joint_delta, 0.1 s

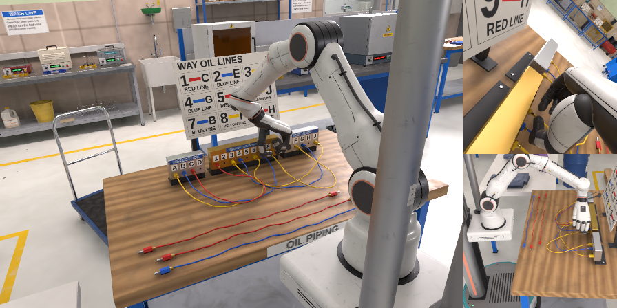R joints 0 34 89 -63 80 90, 657 -137 52, -4 0 -100, -8 -100 0, 3, tips 25 49 155, 25 84 157, 9 62 105, -14 58 93, -31 56 83. Torso joints 530. Base. Camera -306 532 590, 82 -41 -41, -47 -88 -6

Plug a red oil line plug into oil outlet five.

R503471521502546515499t500500499i500500500m500500500r500499501l501499501 B500500500
